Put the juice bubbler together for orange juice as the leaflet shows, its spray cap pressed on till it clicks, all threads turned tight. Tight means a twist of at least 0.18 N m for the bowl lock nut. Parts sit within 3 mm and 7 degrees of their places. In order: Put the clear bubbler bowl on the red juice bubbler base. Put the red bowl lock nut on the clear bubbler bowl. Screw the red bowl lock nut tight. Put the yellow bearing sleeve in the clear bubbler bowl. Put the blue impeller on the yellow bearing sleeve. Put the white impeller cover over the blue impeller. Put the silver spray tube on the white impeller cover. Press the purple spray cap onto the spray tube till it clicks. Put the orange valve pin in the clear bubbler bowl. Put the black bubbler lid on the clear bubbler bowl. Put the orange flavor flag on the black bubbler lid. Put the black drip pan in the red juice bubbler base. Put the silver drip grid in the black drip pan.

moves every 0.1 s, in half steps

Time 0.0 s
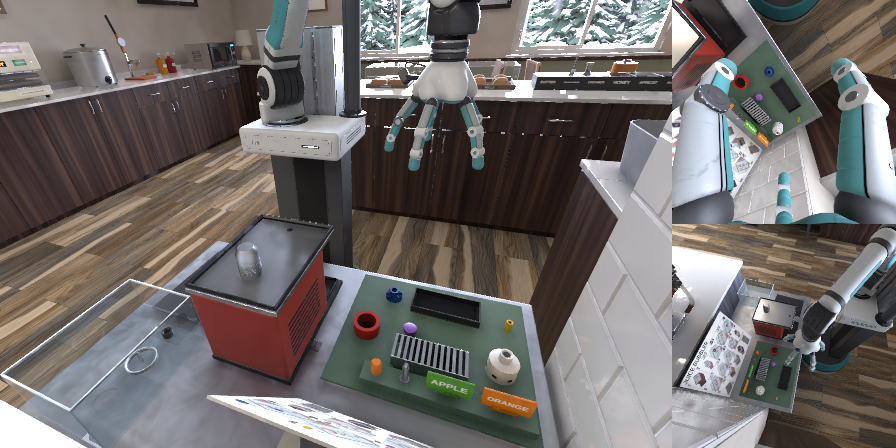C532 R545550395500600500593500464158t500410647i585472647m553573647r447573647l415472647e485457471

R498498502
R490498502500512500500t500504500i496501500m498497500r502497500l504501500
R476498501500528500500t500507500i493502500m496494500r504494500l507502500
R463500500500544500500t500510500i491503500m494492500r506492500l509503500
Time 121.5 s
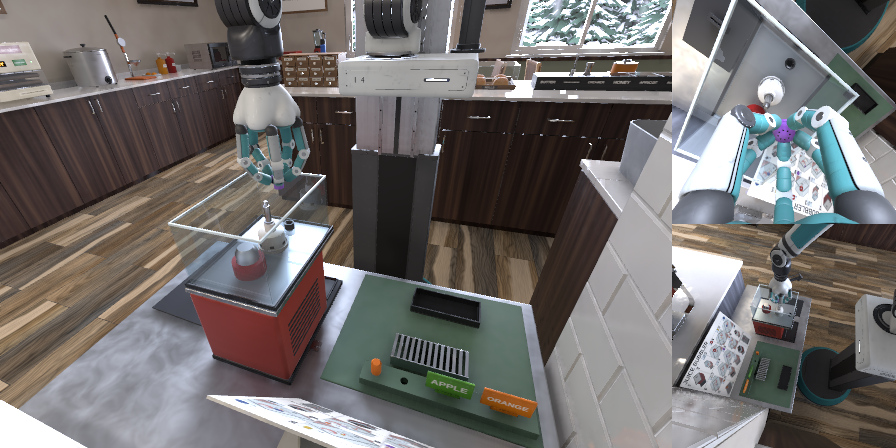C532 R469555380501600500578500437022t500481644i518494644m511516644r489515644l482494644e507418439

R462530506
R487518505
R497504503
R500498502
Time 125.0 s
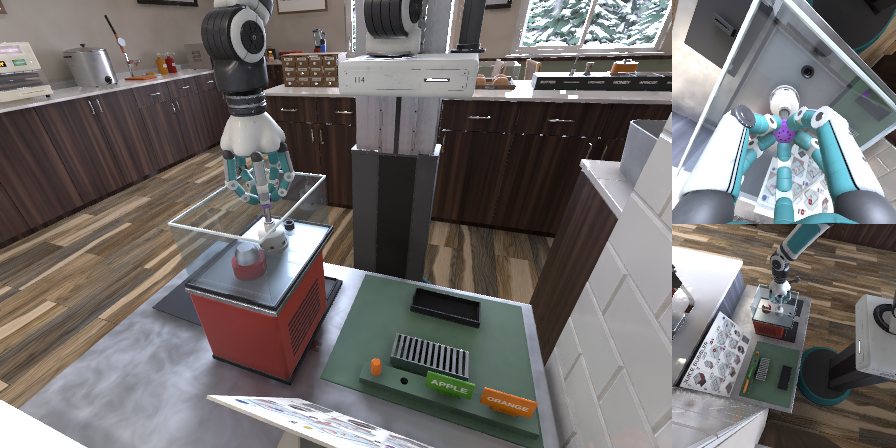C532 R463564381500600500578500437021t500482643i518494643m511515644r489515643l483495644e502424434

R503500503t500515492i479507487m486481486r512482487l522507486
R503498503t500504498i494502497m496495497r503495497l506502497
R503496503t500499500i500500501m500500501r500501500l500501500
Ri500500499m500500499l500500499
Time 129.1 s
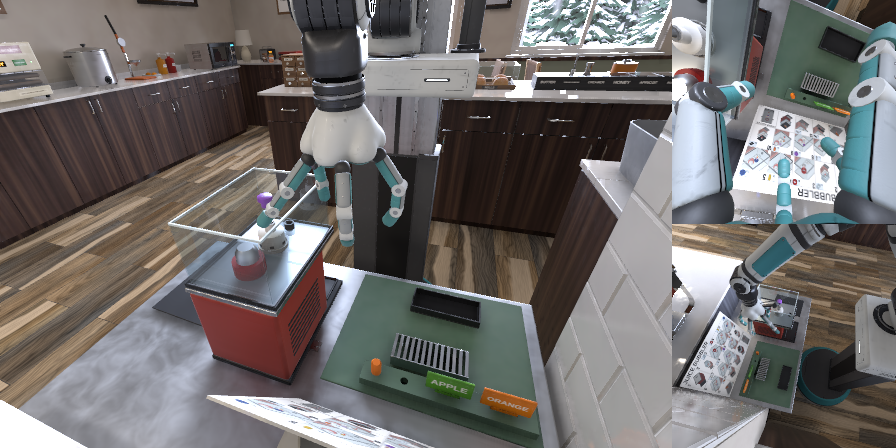C532 R503558347504600508551505414102t500437647i612464630m534546647r467546647l387464629e519429420

R557588452506532499500t500508500m493490500r507491500
R543602466504524499500t500508500m493490500r507490500
R530610477502516498500t500508500m493490500r507490500
R514616489500508498500t500509500m493491500r507490500
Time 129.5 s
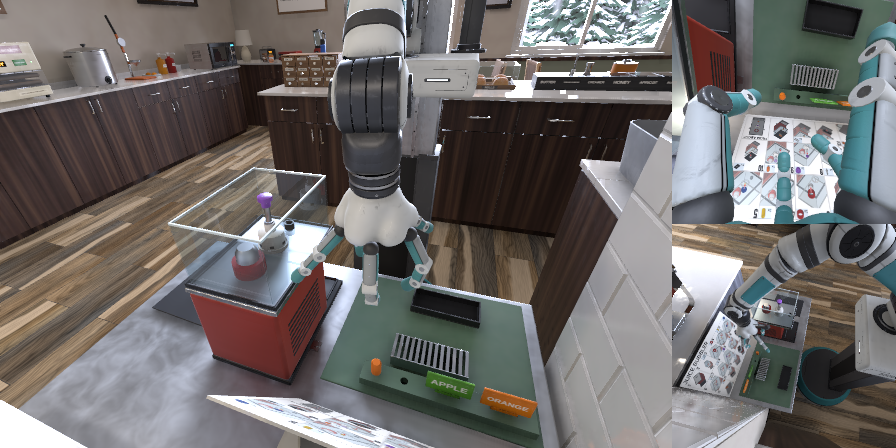C532 R512581339507599511536508407077t500447647i612464630m525535647r475535647l387464629e521445406

R504620499t500510500m493491500r507491500
R499620504t500511500m493491500r507491500
R497620505t500511500m493490500r507490500
R497614503t500511500m497495500r503495500
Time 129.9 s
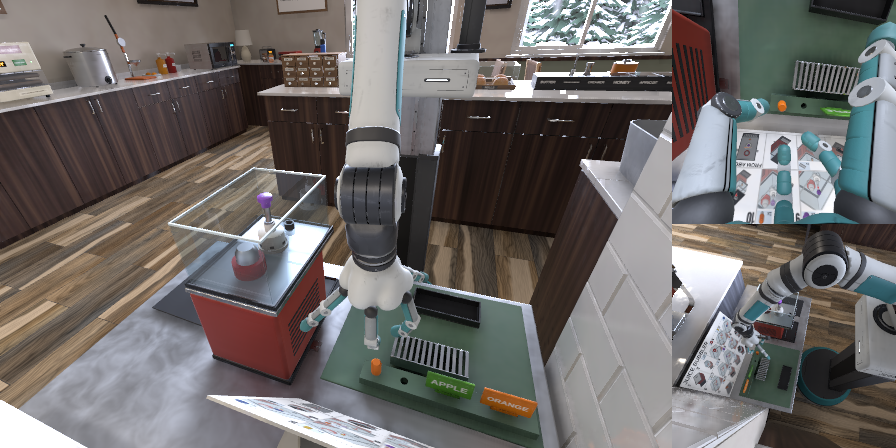C532 R512607339507599511536508407050t500460647i612464630m517524647r483524647l387464629e520464398

R498606502t500510500m497495500r503495500
R498584502t500511500
R498558502t500506500
R498528502t500506499m499499499
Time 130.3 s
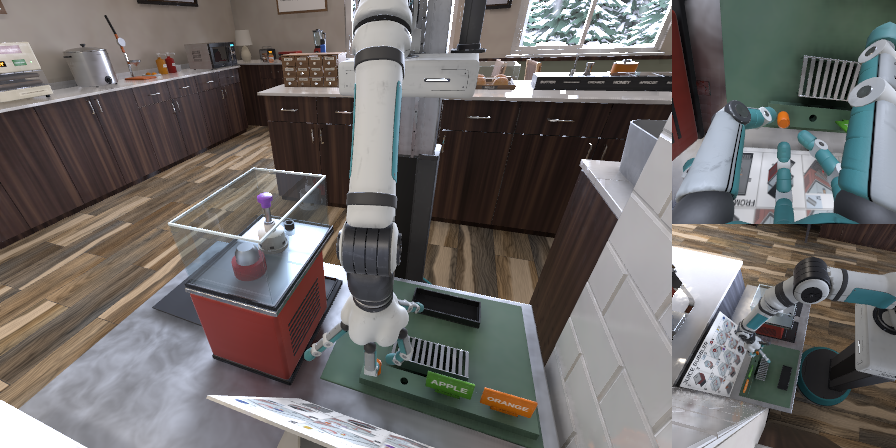C532 R512624339507599511536508407037t500472647i612464630m515521647r485520647l387464629e519480394

R498508502500500500500t500504498m497497498r502497498
Rt500502500m500500499r500500499
Rt500501500
Rm501501501r499501501
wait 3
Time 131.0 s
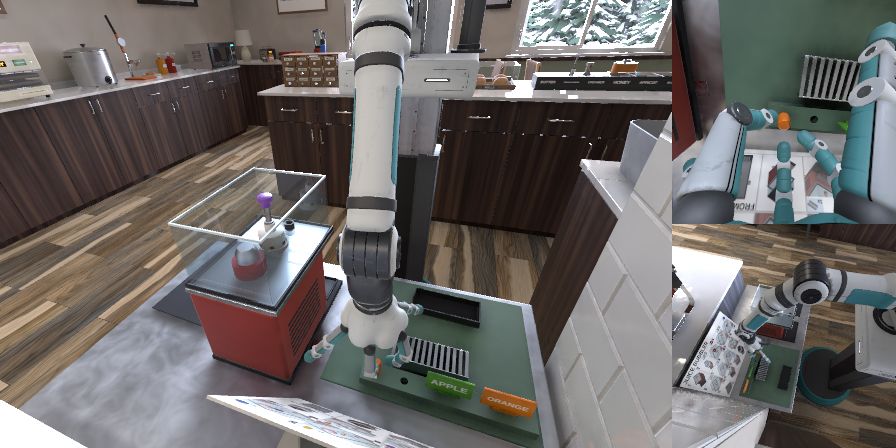C532 R512624339507599511536508407035t500475646i612464630m515521647r485520647l387464629e519482394

R500512500t500502500m498498500r502498500
R502528500m499498499r502498499
R502534500t500506497i499500501m496494497r504494497l502500501
R500530500t500502500i501499499m498498500r502498500l500500499
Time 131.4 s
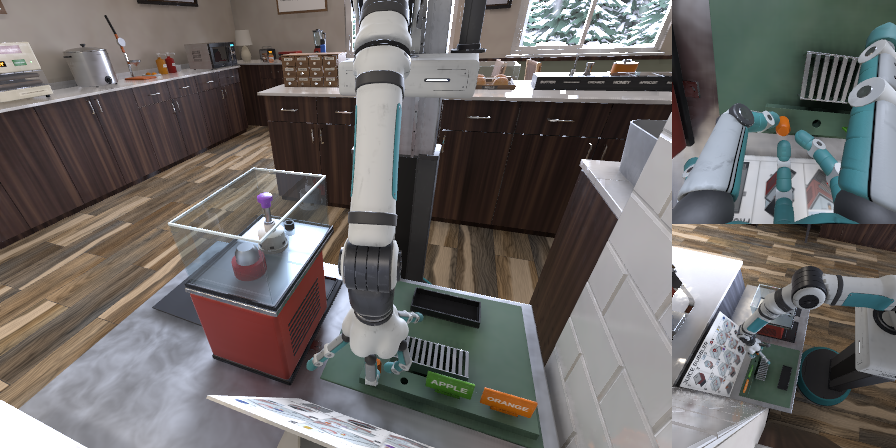C532 R512630339507599511536508407026t500479645i612464630m513517645r488517645l389464631e519487394

R498518502t500503501m498498501r502498501l499499499
Rm499499501r501499501
Rt500501500
Rt500506497i498501502m496494497r504494497l503501503
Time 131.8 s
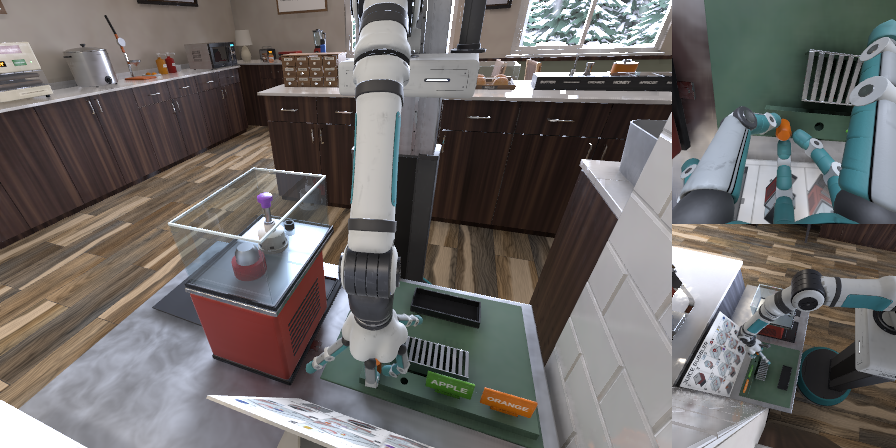C532 R512632339507599511536508407022t500480646i613463629m511516646r489515646l387463629e519489394

Rt500503500i500500499m499498500r501498500l501500500
Rt500503501i500500499m498497501r502497501
Rt500499500i501500499m500501500r499500500l499500499
Rt500505496i498501502m497496497r503495496l499500499
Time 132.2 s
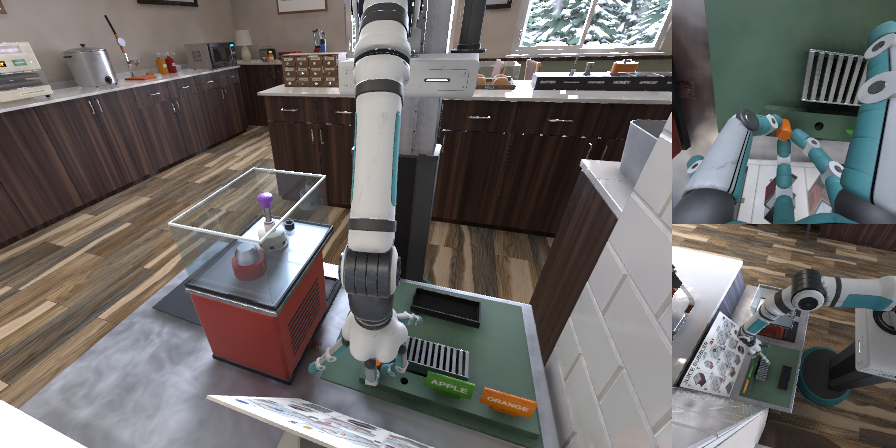C532 R512632339507599511536508407017t500483646i612463629m510513646r490513646l391464632e519489394

Rt500511493i496501504m494492494r507491493l502501502
Rt500513492i494502505m493491493r508491493l505502504
Rt500512493i494502505m494491494r507491494l506502505
Ri494502505l505502504
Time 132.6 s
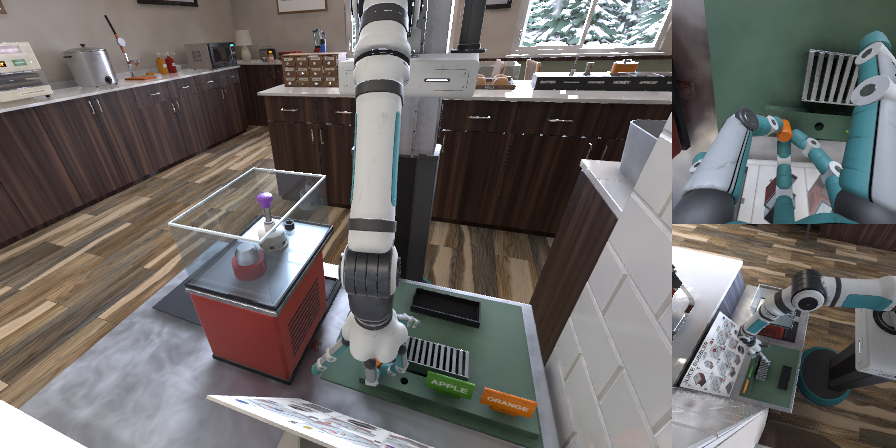C532 R512632339507599511536508407014t500485644i606466635m509512645r491512645l396466637e519489394

Rt500511494i494502505l505502504
Ri494502504l503501502
R500494502i494502504
R500476502i494502504
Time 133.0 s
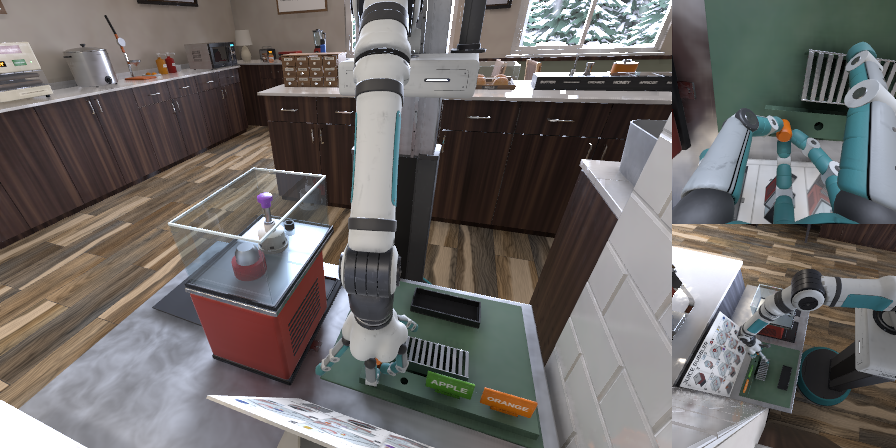C532 R512631339507599511536508407014t500485644i599468640m509512645r492512645l402468641e519489394

R498452502i493502504m494492495l499500499
R498420502
R498394502
R498378502i497501502r507491494
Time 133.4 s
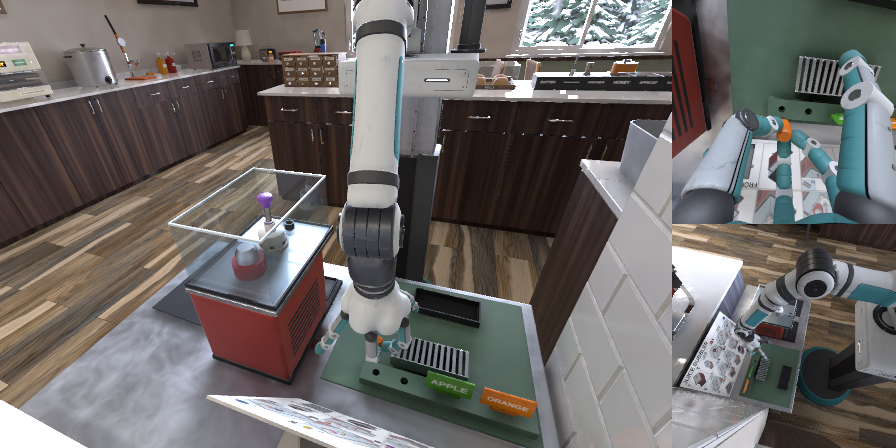C532 R512613339507599511536507407014t500485644i593470644m509512645r492512645l405469643e519474395

R498372502
R494370508
R487372517500496500500
R479376527502494500500i500500499
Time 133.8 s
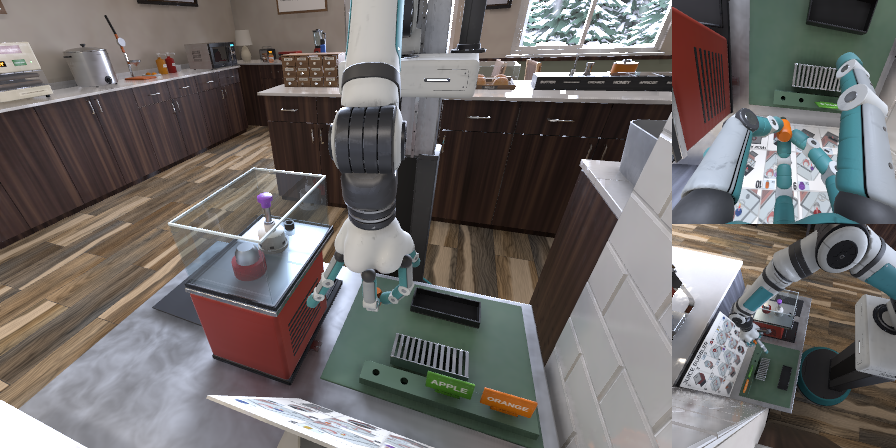C532 R510585341507599510538507408014t500485644i591470645m509512645r492512645l405469643e520452403

R475378534502492500500
R470378540502490500500
R470380542502488500500i499501501
R469384544502488500500
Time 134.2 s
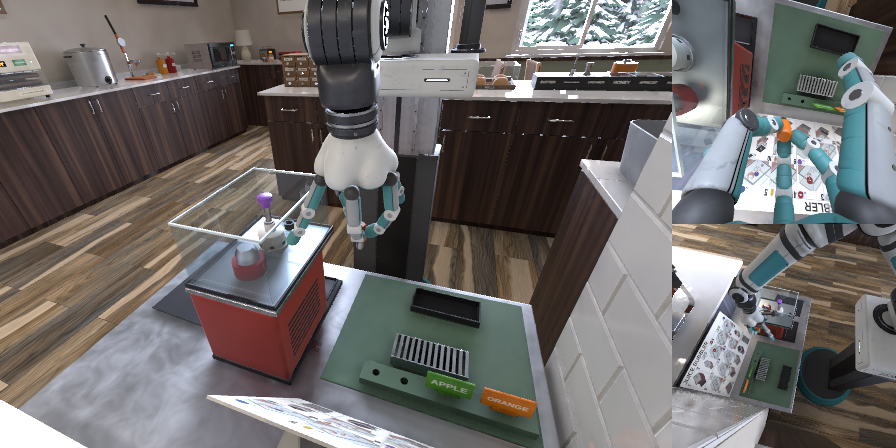C532 R505560349506599511545507411014t500485644i591471645m509512645r492512645l405469643e519433416

R462394550502488500500
R449424567502484500500
R435458586504478499500
R426480599504474499500
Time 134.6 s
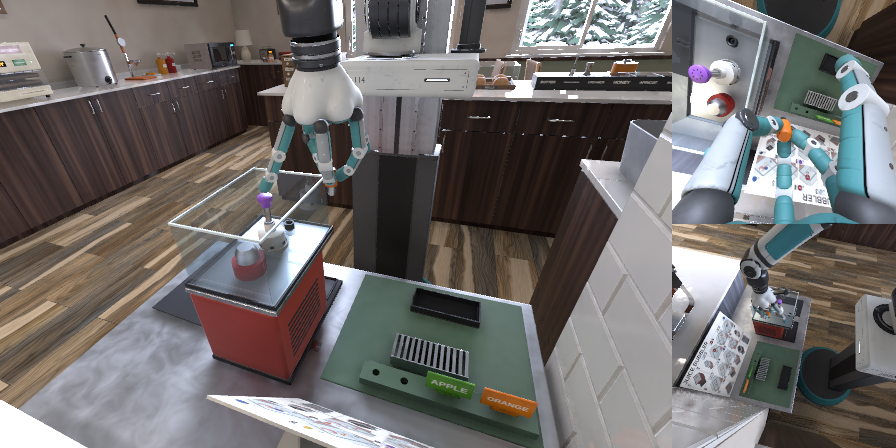C532 R493546365505599513557508418014t500485644i589471645m509512645r492512645l405469643e518421430

R422488602504474499500
R423494603504474499500
R425498603502472500500
R429510596502474502500
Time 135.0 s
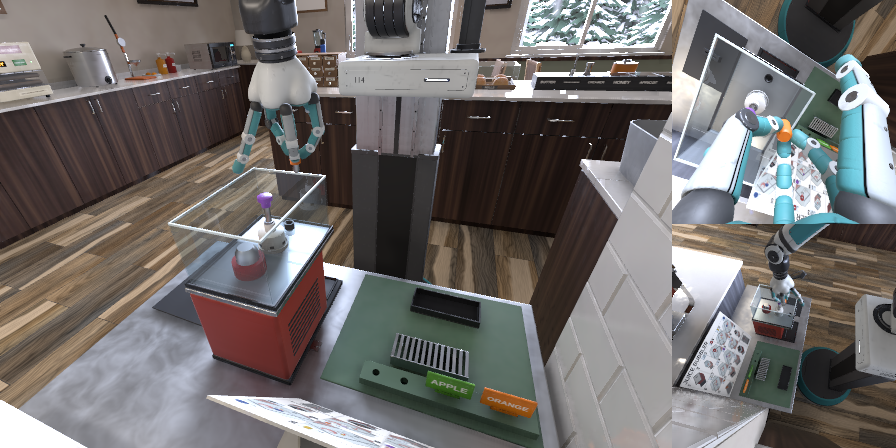C532 R477545387503599515572509431014t500485644i589471645m509512645r492512645l405469643e513415441

R439526583504478501500
R459560554504486499500
R481592525
R494610510500498502500
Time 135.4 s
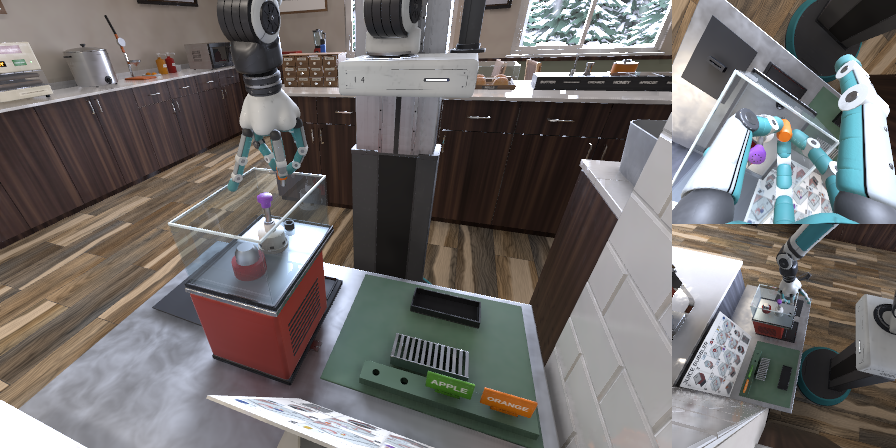C532 R470560397502598517578509438014t500485644i589471645m509512645r492512645l405469643e506418440

R499606504
R500582502t500512493m495492495r508491493
R500552502
R500524502
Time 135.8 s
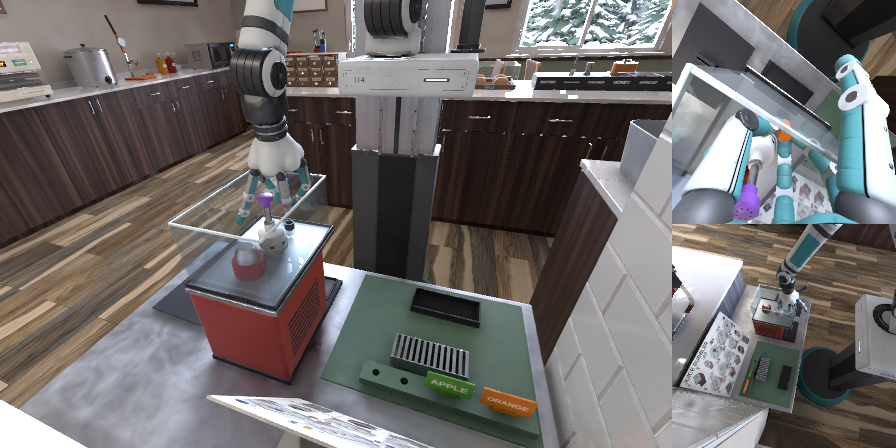C532 R470576397501598518578510438014t500485644i589471645m509512645r492512645l405469643e500427430

hold
hold
R500498502
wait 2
R500502502
R500506502m494493495
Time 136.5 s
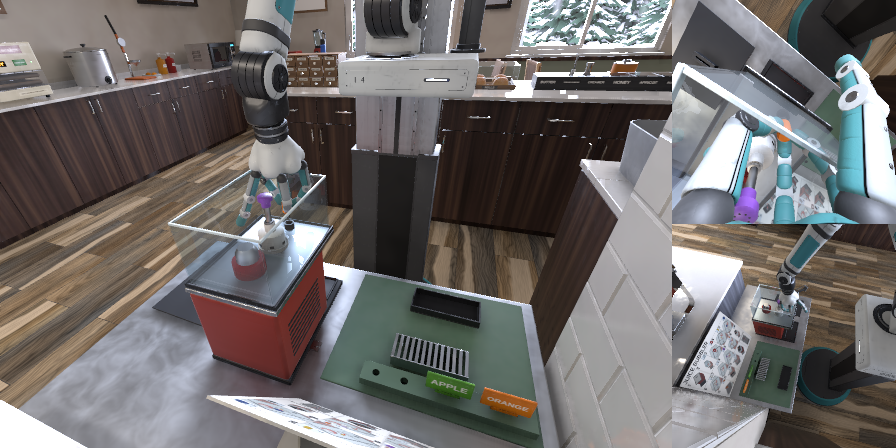C532 R470577397501599517578510438014t500485644i589471645m509512645r492512645l405469643e500428430

R500508500
R500510500
R500510502
R500510502
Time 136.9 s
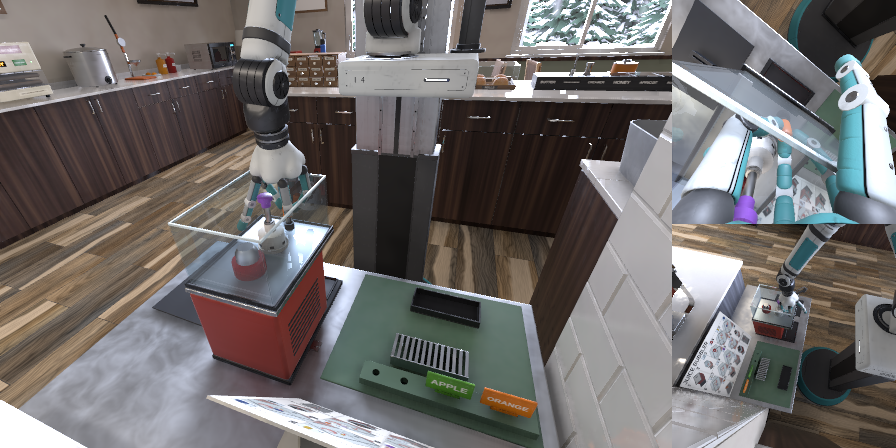C532 R470579396501598517578510438014t500485644i589471645m509513645r492512645l405469643e499430428

R500510502
R500510502
R500510502
R500510502
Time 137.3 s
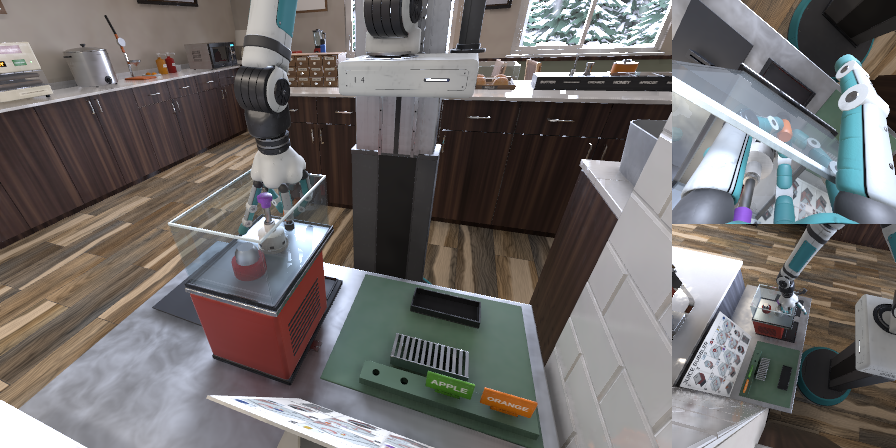C532 R470582396501598517578510438014t500485644i589471645m509513645r492512645l405469643e498431427

R498510502
R498510502
hold
hold
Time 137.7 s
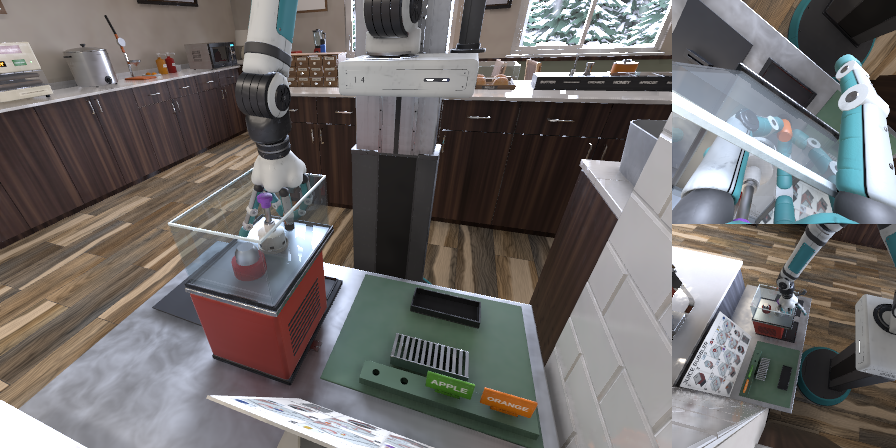C532 R470584397501599517578510438014t500485644i589471645m509513645r492512645l405469643e497432426

hold
Rt500507496m496496498r505494496l497499498
R500500502t500501499m499499499r501499499l499500500
Rt500499500m500501500r500501500
hold
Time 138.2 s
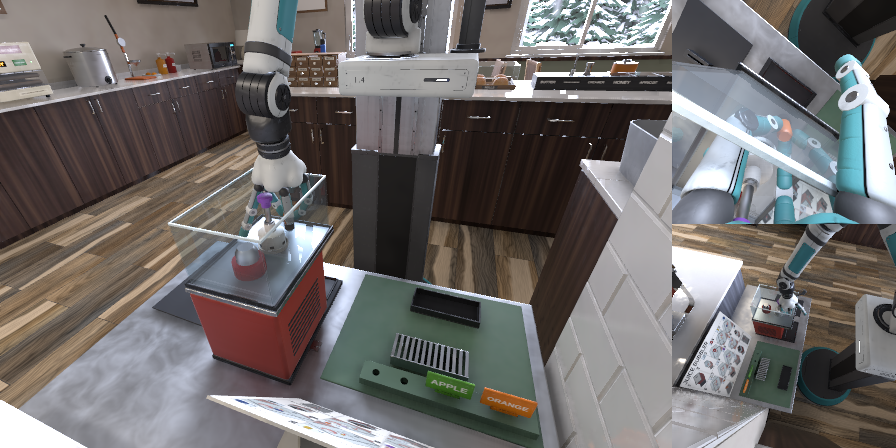C532 R470584396501599517578510438016t500484645i589471645m510513645r491513645l405470643e497432426

Rt500499500m501501500r500501500
Rr499501500l501500501
Rt500497500i505498497m502503500r497504500l497499498
Rt500497500i506498497r497503500
Rt500498500i506498497r498502500
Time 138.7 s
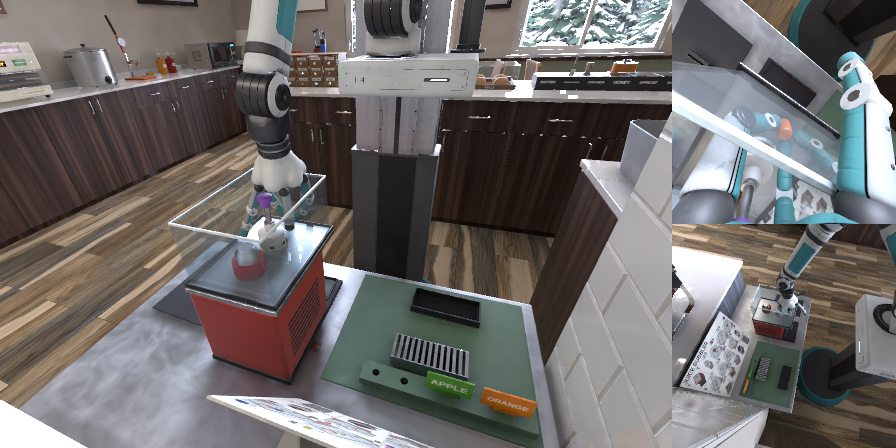C532 R470584396501599517578510438023t500481645i593470644m511516645r489516645l404469643e497432426

hold
Rt500501500
R500496502
R500480502
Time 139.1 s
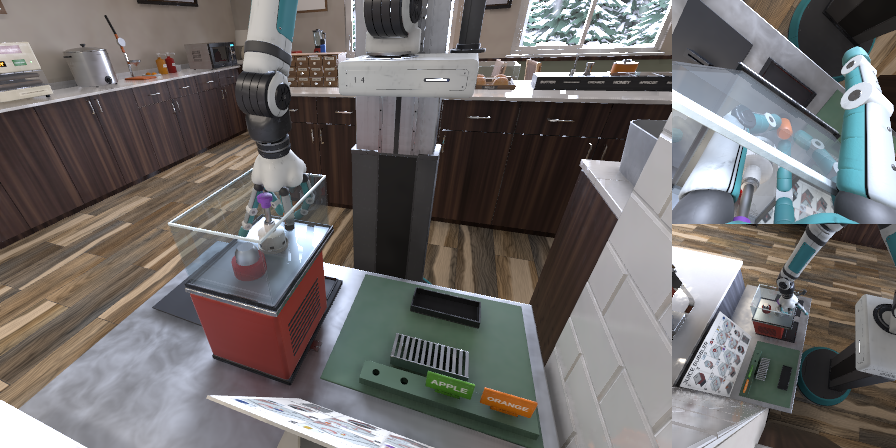C532 R470583396501599517578510438024t500481645i596469642m512517645r489517645l404469643e497432426

R500456502
R500424502t500499500i504498497l493497495
R498400502t500496501i510497493m502502501r498503501l488496491
R495388503500504500500t500492502i511496492m504506501r495506501l491497493
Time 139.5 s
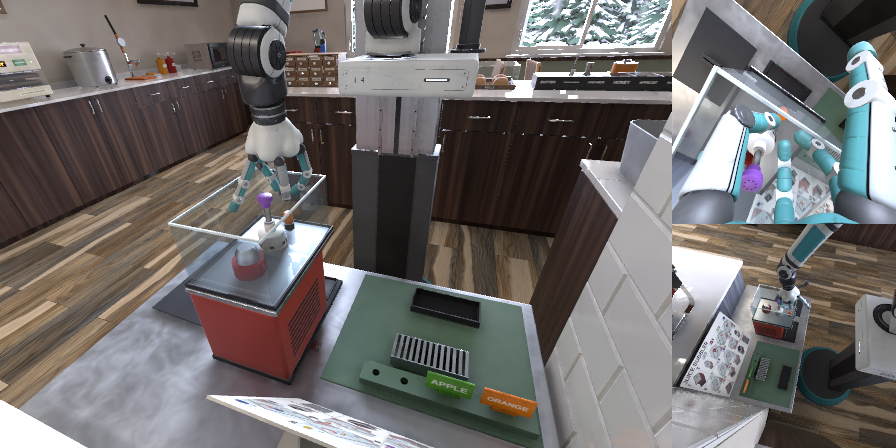C532 R470566396501599517577510438027t500479645i602467638m513518646r488518646l397467638e503423434

R488392503500508500500t500489501i511496491m506508501r493508501l489496491
R474422502498516502500t500489501i508497493m506509501r493508501
R461456501497524505500
R467482501498520502500
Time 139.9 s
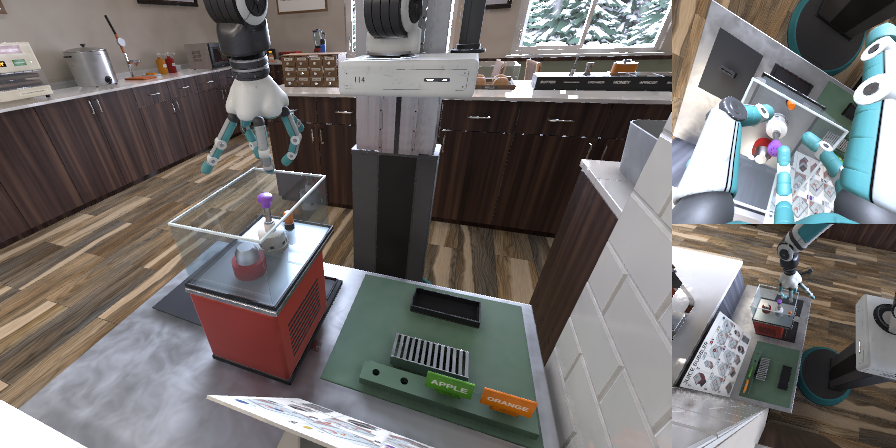C532 R464551396501599515568511428050t500467647i611464630m519527647r480526647l390464632e507416443

R480494502498514502500i502500499m501501500l497499497
R480498502498514502500i501500499
R470496503498520502500
R444496506495534505500i500500499l497499497
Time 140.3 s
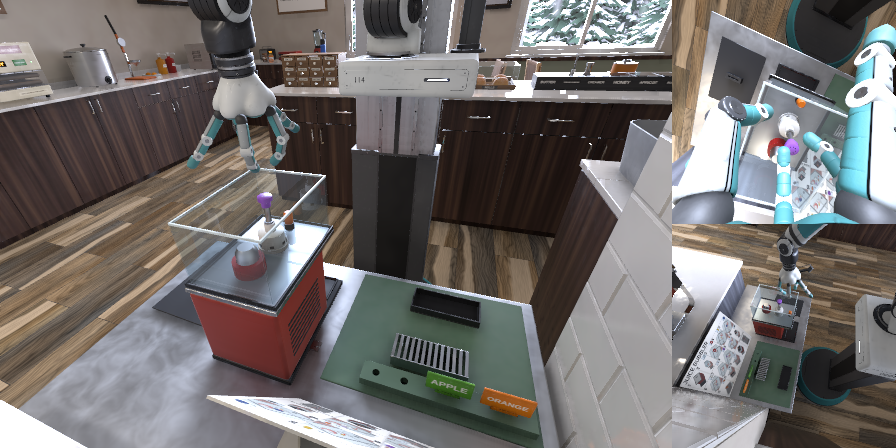C532 R458551396501599514558511419051t500466647i610464632m520527647r480527647l389464631e504417443

R422496509494550508500i502499498
R407496515494558508500i502499498
R402498520493560506500
R401502524491562506500i504499496
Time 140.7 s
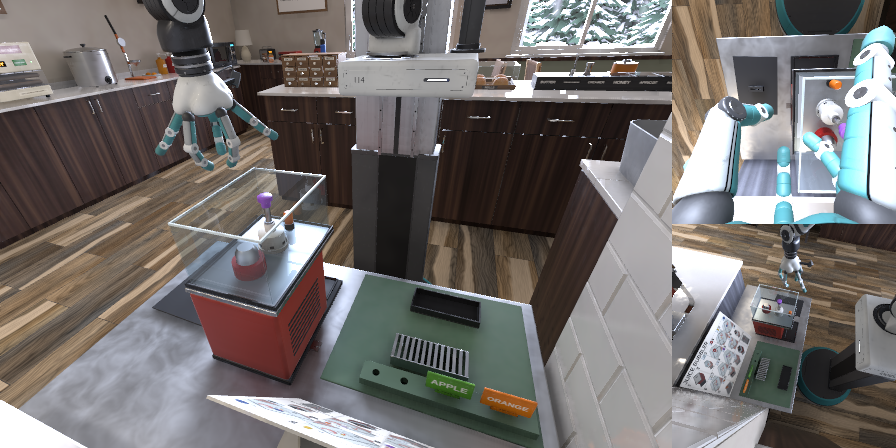C532 R438550400501600508518508402051t500466647i610464632m520527647r480527647l388464630e496420445

R402510528491562506500
R405534532493560506500
R409558535493556504500
R422582534493548504500
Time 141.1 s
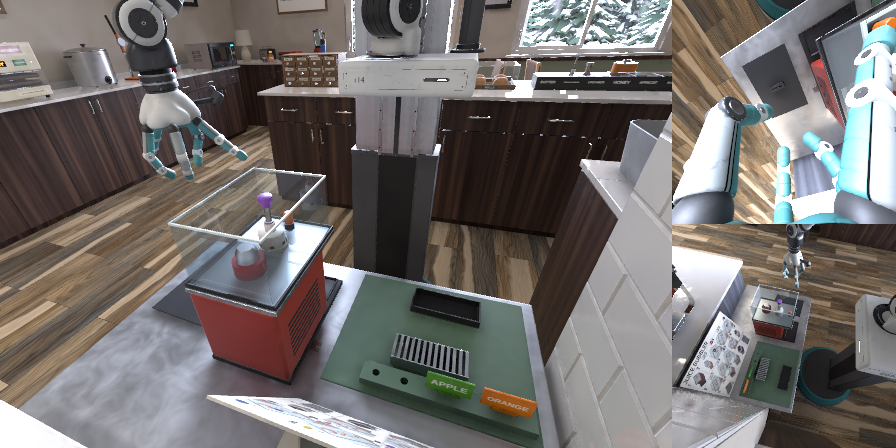C532 R418560406501600502474502403051t500466647i610464631m520527647r480527647l388463630e483428446

R435596529495540503500
R461608519497524503500
R485618507498510500500
R500622502
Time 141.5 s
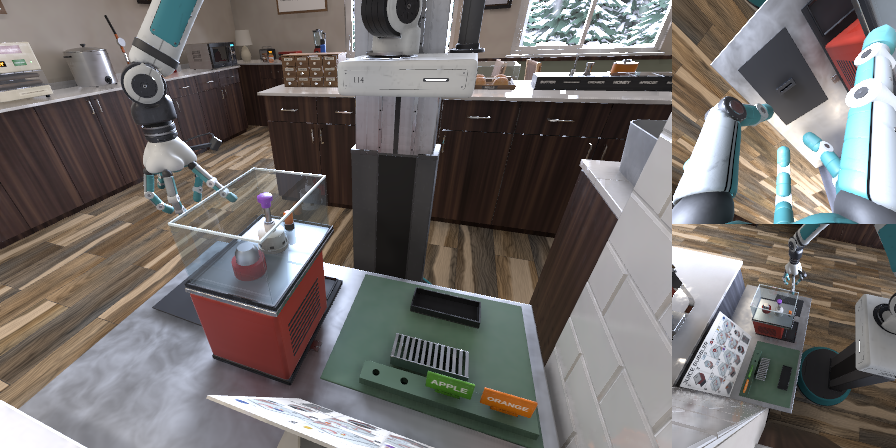C532 R410584410501600500459501409051t500466647i610464631m520527647r480527647l388463630e470443444

R502624502498500502500
R502622502
R502620502
R504616501
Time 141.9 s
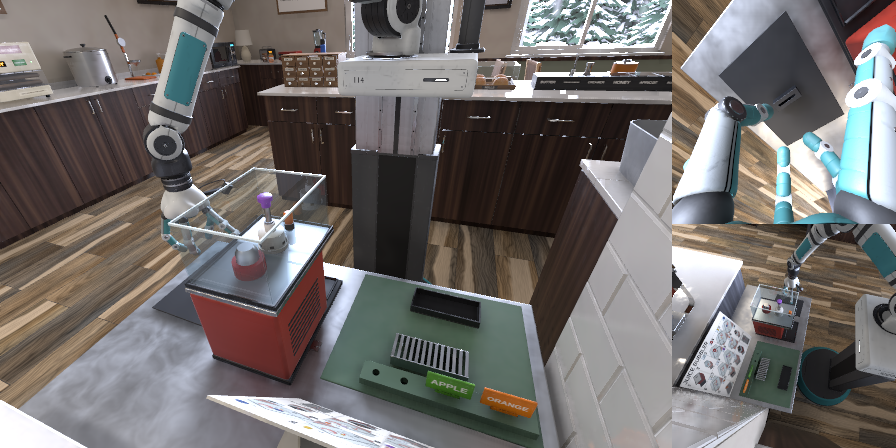C532 R410611410501600500459500409051t500466647i610464631m520527647r480527647l388463630e462463440

R504606501
R502578502
R502550502
R502522502
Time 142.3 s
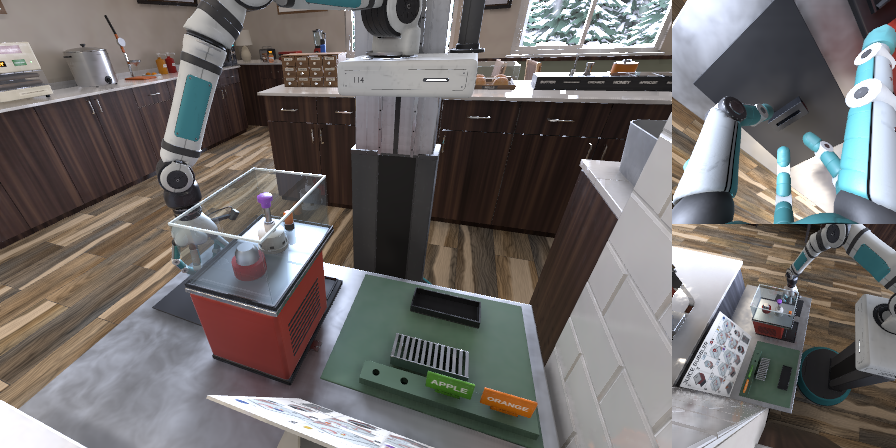C532 R411627410500600500459500409051t500466647i610464631m520527647r480527647l388463630e459478438

hold
R500496500
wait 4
R502496500
hold
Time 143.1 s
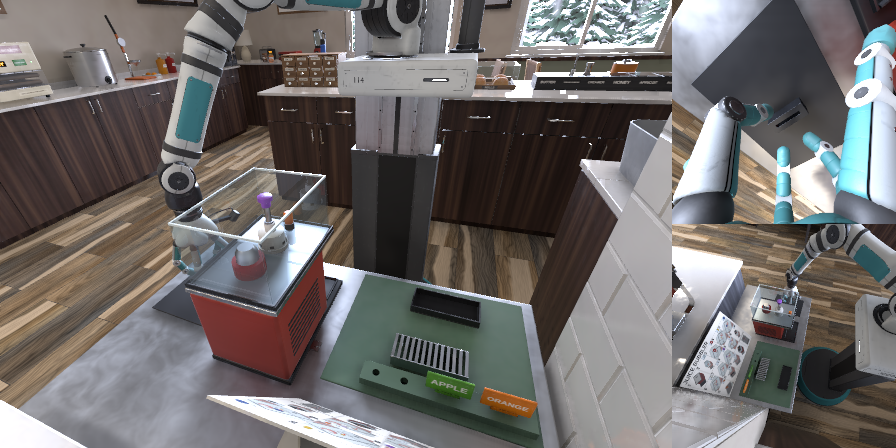C532 R410627410500600500459500409051t500466647i610464631m520527647r480527647l388463630e459479438

hold
R502498502
hold
R502500500
R505506495
R506516490500498500500
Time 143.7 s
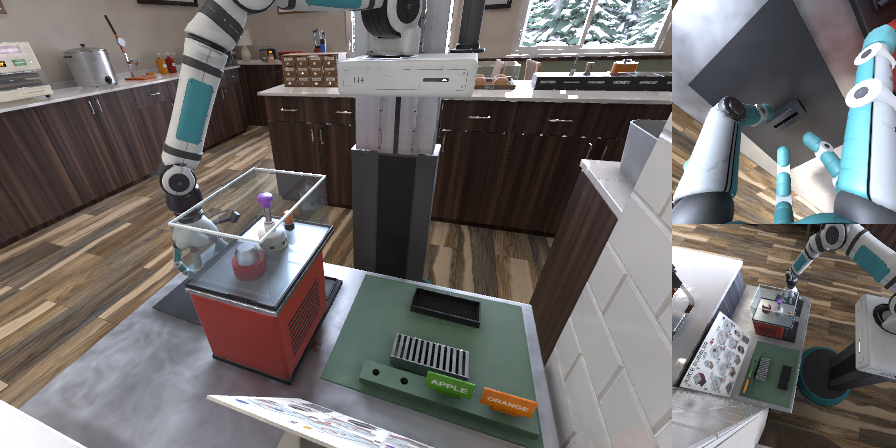C532 R411628409500600500459500409051t500466647i610464631m520527647r480527647l388463630e459479437

R505524493
R504528499500498500500t500502500i502499498m499498500r502498500l499500499
R502526500t500505500m497495500r504496500
R504522501t500505500
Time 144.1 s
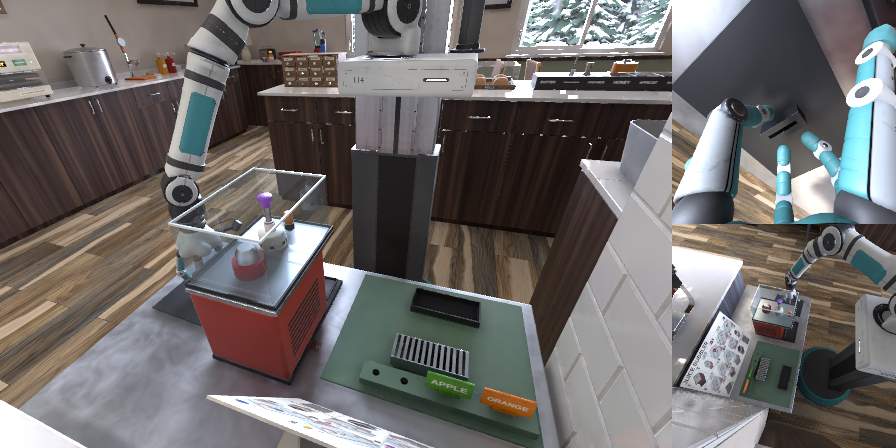C532 R411634408500600500460500408045t500469647i611464631m518525647r482525647l389464631e459485436

R502512500t500503499m498497499r502497499
Rt500510496i499500500m494492496r506492496l501500500
Rt500501500i502499498m499500500r500499500l497499497
Rm500500501r500500501l497499497
